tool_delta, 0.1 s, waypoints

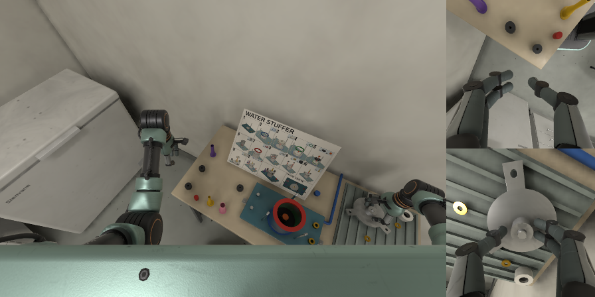R 648 808 191, 0 100 0, 9 0 100, 43, tips 0 -31 145, 12 30 146, -12 30 146. L -211 662 376, 0 100 0, -1 0 -100, 24, tips 0 21 145, 12 -20 146, -12 -20 147. Base. Head 0 57. Camera 1654, 0 84 54, 100 0 0

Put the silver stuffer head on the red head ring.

R500500500500501500490t500504500i500495500m500495500 L499501500500500500501t500499500i500500500m500500500 B499500500 E497500
